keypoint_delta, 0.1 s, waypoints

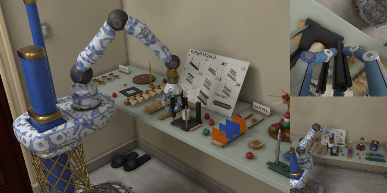R 80 797 1555, -2 100 2, -65 -3 76, 14, tips 0 -12 145, 15 9 146, -14 8 146. Base. Camera 891, -3 42 91, 100 8 0

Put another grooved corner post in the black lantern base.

R500524500491500510509501490t500508496i481494490m520493489 B500500500
